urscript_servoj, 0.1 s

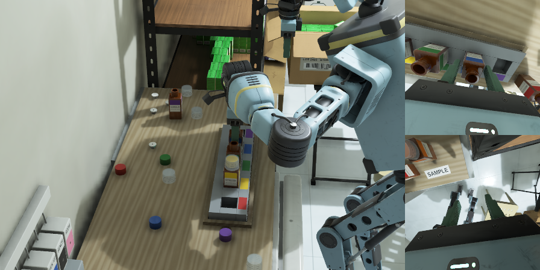R joints 139 15 -91 106 -69 89 -119, 398 -4 180, -1 0 -100, 50 -86 0, 56. L joints 134 97 -97 134 94 -97 67, 316 426 90, 0 0 -100, 50 -87 0, 56. Torso joints 385. Base. Camera -519 1704 1102, 50 -67 -55, -80 -59 -1
servoj([2.4336, 0.2674, -1.5807, 1.8572, -1.2043, 1.5575, -2.0829]) # right
rq_move(125) # right
servoj([2.3307, 1.7012, -1.6921, 2.3470, 1.6413, -1.6965, 1.1718]) # left
rq_move(125) # left
set_torso([0.385])
set_base([0.000, 0.000, 0.0000])

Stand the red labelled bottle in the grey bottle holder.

servoj([2.3328, 1.7003, -1.6866, 2.3462, 1.6468, -1.7021, 1.1724]) # left
set_base([0.000, 0.000, 0.0001])
